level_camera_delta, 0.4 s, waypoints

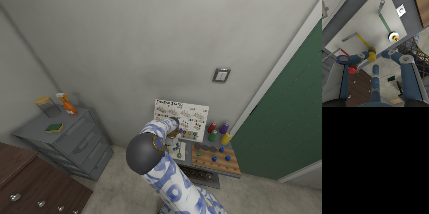R 64 693 384, 0 100 -1, 18 -1 -98, 35, tips 0 -25 146, 23 11 146, -22 14 146. Base. Camera 785, 0 65 76, 100 0 0

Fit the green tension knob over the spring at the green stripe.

R557476499499416500501t500500500i499502500m499499500 B500500500
